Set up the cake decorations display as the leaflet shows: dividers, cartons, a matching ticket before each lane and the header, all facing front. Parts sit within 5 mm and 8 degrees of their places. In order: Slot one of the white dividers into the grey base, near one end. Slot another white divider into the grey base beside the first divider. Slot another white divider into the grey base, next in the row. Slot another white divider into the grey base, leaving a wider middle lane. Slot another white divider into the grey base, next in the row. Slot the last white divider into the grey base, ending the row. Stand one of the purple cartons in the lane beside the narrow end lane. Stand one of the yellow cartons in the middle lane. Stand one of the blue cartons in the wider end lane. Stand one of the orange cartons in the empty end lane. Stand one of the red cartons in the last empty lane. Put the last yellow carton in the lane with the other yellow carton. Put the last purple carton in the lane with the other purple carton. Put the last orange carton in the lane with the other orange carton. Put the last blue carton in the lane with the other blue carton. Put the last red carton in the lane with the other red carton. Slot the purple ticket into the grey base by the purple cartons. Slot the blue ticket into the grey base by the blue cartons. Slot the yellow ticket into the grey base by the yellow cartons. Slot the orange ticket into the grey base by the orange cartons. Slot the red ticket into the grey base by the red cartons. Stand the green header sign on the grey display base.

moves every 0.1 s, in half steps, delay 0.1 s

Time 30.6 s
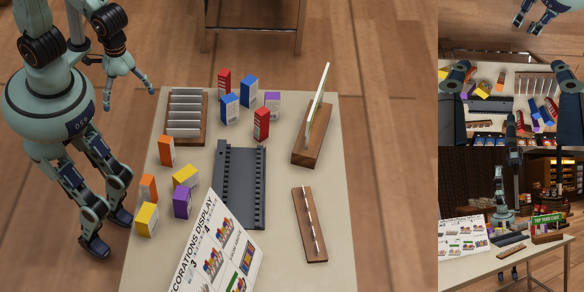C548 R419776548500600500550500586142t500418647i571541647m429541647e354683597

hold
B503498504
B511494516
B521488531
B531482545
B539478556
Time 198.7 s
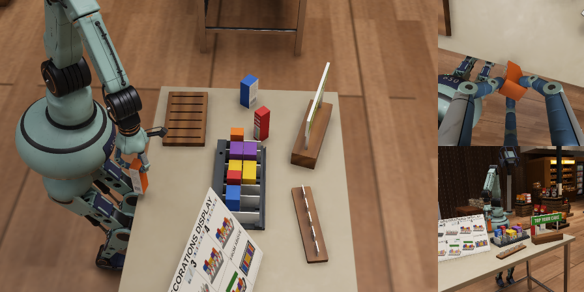C548 R427807506500600500471500404031t500478646i521512646m479512646e388686561

B467531500
B470529500
B475524501
B480519501
B488511500
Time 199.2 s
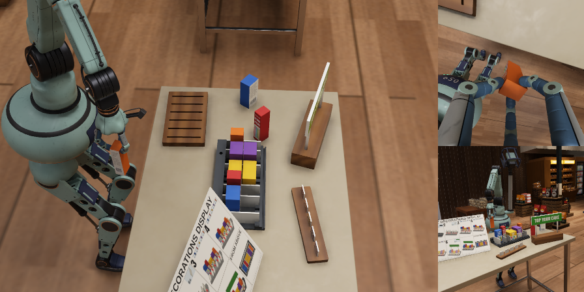C548 R412807522500600499471500404031t500478646i521512646m479512646e375686575

B496504500
B500502498
B500504494
Ri485496494m515495494 B499508490
B498512486
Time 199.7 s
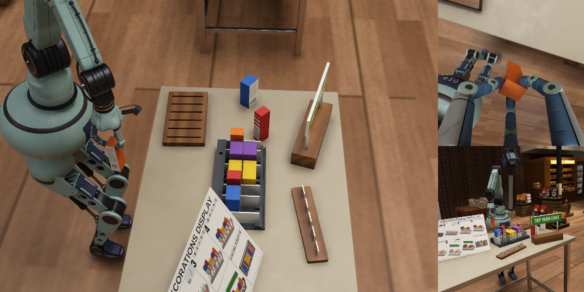C548 R409808525500600500470500405031t500478646i521512646m479512646e372686579

B497515482
B497518479
B497521475
B497523472
B497526469
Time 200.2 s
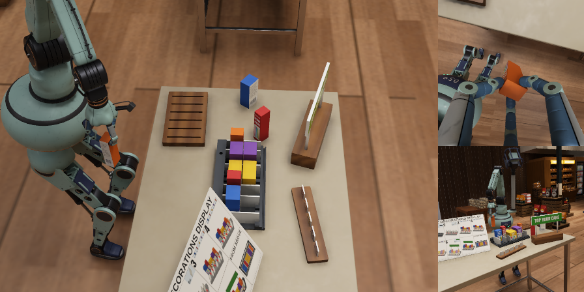C548 R403807531500600500463500407031t500478646i521512646m479512646e370686588

B497528466
B496530463
B496532461
B496534459
B496536457
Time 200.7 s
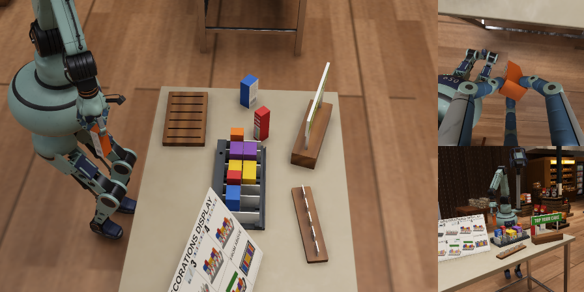C548 R394807542500600500450500413031t500478646i521512646m479512646e370686604

B496537455
B496538454
Rt500506498i486495495m515496494 B496538454
B496539453
B496539452
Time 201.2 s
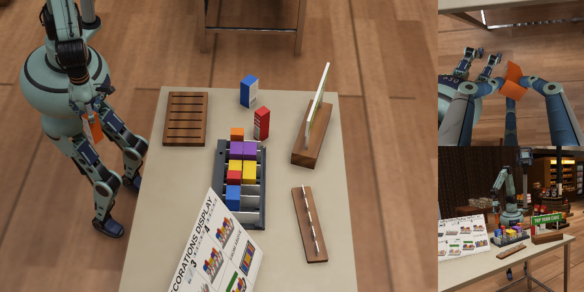C548 R385807556500600500437500422031t500478646i521512646m479512646e371686618

B496539452
B496539453
B496538454
B496537455
B496536456
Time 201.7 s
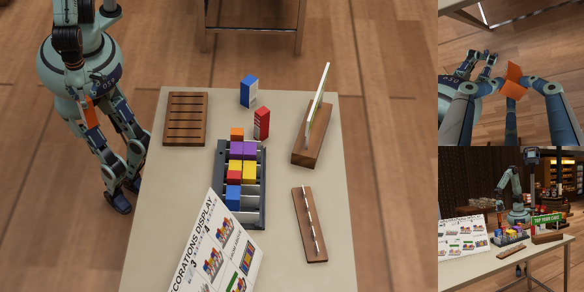C548 R378807574500600499423500436032t500478646i521513647m479512646e377686640

B496534458
Rt500505498i485495494 B496533460
B496531463
B496528466
B497526468
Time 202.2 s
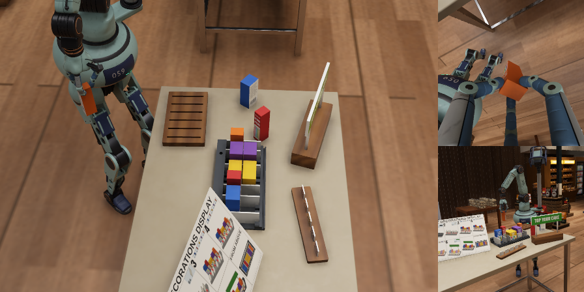C548 R376807588500600499415500447032t500478646i521513647m479512646e383686652

B497524471
B497521474
B498518478
B498515482
B498512485
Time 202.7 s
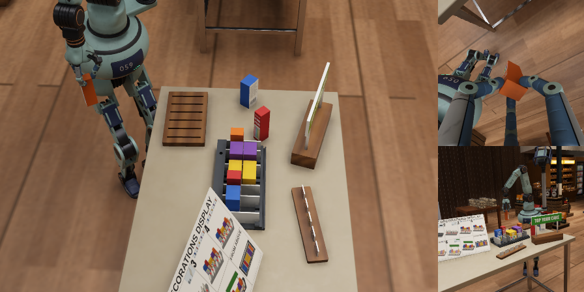C548 R375807599500600499410500457032t500478646i521513647m479512646e389686661

B499509489
B499506493
hold
hold
Ri484496493m515496494
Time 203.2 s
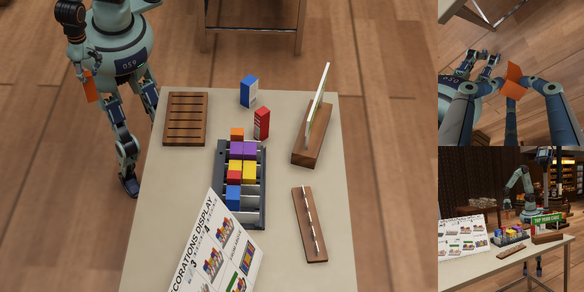C548 R375807602500600499408500460032t500478646i521513647m479512646e391686665

hold
hold
hold
hold
hold
B500501499
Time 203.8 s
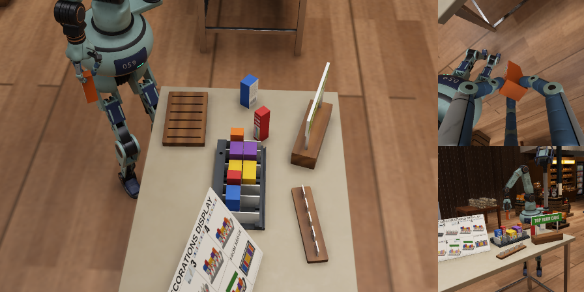C548 R375807602500600499408500460032t500478646i521513646m479512646e391686665

B501503498
B502505498
B502507497
B502508496
B502510495
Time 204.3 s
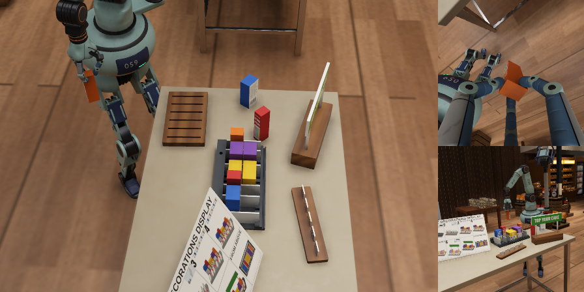C548 R377807603500600500408500461032t500478646i521513646m479512646e393686666

B503512494
B504514493
B504515492
B505517492
B505518491
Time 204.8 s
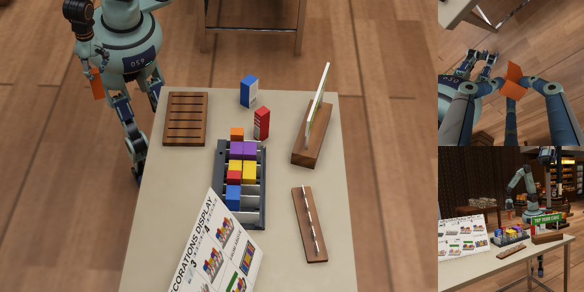C548 R382807607500600499407500464032t500478646i521513646m479512646e401686668

B505520490
B506521489
B507523488
B507524488
B507525487
